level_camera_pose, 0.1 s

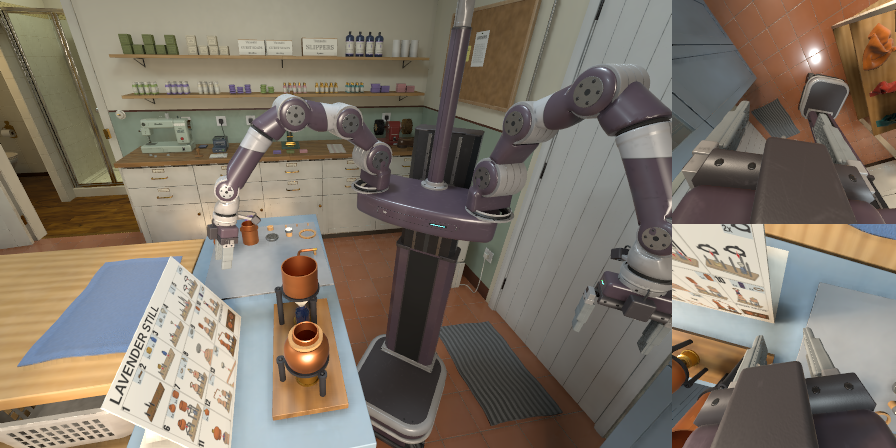R -336 537 750, -16 97 -15, -58 3 82, 53. L 542 469 418, 0 100 0, -86 0 50, 94. Base. Camera 1585, 0 48 88, 100 -1 0
R416634438484597485442503582053 L635617355500600500414500550094 B500500500

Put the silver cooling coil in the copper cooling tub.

R408635450479597485450502586050
